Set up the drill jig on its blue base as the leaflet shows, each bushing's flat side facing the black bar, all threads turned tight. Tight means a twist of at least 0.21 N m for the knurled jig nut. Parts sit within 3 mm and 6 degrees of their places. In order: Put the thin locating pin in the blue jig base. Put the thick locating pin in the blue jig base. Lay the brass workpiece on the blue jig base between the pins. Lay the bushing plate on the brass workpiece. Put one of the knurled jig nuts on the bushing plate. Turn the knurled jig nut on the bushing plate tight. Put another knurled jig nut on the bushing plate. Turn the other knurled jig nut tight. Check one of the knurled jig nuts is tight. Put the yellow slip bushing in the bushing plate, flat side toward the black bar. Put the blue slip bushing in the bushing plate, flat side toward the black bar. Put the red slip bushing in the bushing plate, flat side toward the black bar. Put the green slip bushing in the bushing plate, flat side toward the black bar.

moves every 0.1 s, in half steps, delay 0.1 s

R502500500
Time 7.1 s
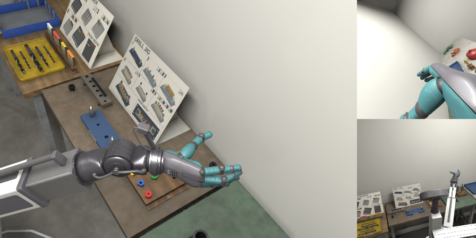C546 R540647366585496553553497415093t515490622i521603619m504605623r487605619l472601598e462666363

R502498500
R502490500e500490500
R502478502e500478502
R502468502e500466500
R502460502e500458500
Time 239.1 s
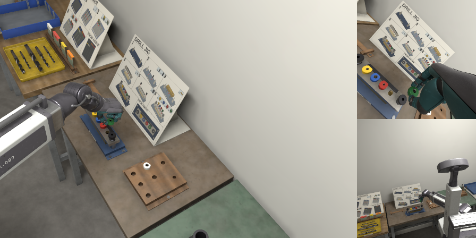C546 R455733466501600499580499560019t515529622i523562623m506564623r492529564l483531557e422681426

R486564514502512502500
R498562502
R502550500
R502530498
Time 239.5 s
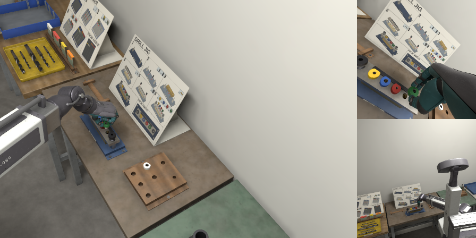C546 R452746469501600500584499554019t515529622i523562623m506564623r492529564l483531557e420691429

hold
hold
R504498499500502500500
hold
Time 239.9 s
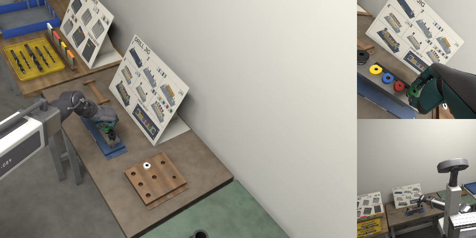C546 R452748469501600500584499554019t515529622i523562623m506564623r492529564l483531557e420692428

hold
hold
R502502500498500500500
R502504500498502498500
R502508500
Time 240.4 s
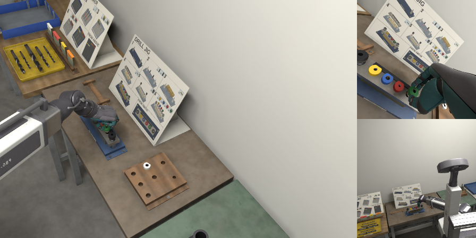C546 R452748469501600499585499553019t515529622i523562623m506564623r492529564l483531557e419693429

R502510498
R502510498
R504508499
R504508499
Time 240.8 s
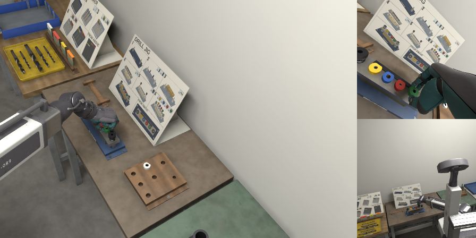C546 R452750469502600499585499552019t515529622i523562623m506564623r492529564l483531557e419694429

R502508500
R502508500
R502510500
hold
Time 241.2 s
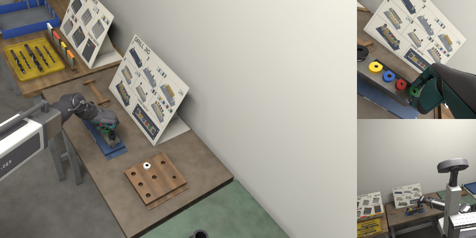C546 R452752469502600499585499552019t515529622i523562623m506564623r492529564l483531557e419696429

hold
R502502500
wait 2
R502502498502500498500t501512497i500495499m500495498
R502500498504500497500t501500500i500499500m501500500r500500501
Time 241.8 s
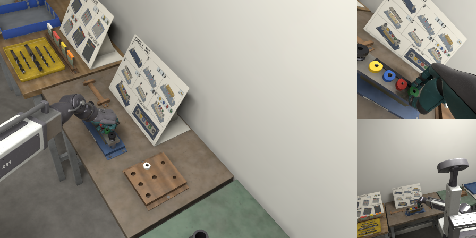C546 R452752469503600500585498552019t515529622i523562623m506564623r492529564l483531557e419697429

R502500498504500497500t500499500i500501500m500501500r500499500
R504500499503500495500r500500499
R506500501503500495500t500500499i500501500m499501500r500500499
R509500503504500497500i500502500m500502500
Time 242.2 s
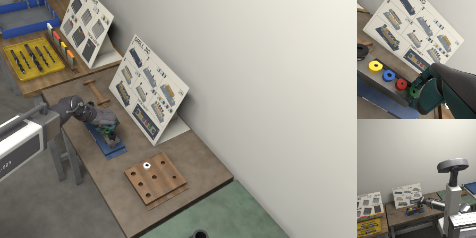C546 R452752469506600502585494552023t515526622i523563623m505565623r493529565l483531557e418697428

R511498504t500496499i500505500m500505500r500500501
R511500504t500494500i500509500m500507500r499501506l499501504
R509500503m500506500l499500506
R506500501t500498500m501503500l500500510
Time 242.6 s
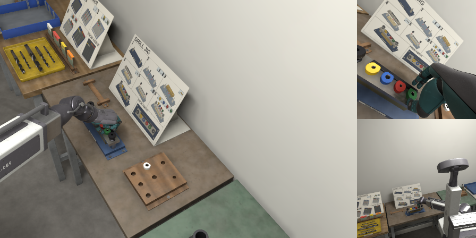C546 R454752470506600503585493552038t515519622i524571623m505572623r492529570l482532560e419698429

Rr500502507l500501507
Rt500501500r500501503
Rt500502500r500501503l500501502
Rr499501502l500500502
Rt500503500l500500502
R499498496r500500502
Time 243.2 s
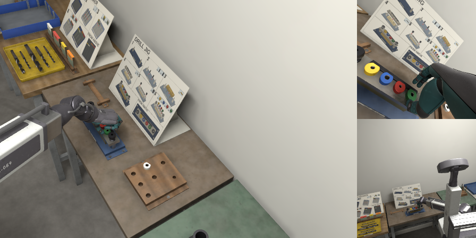C546 R454752470506600503585493552039t515518622i524573623m506573623r491531577l482532568e419698429

R495494495t500504499l500500502
R497476496502500498500
R500456502505500493500t500501500l500500502
R503438506515500479500
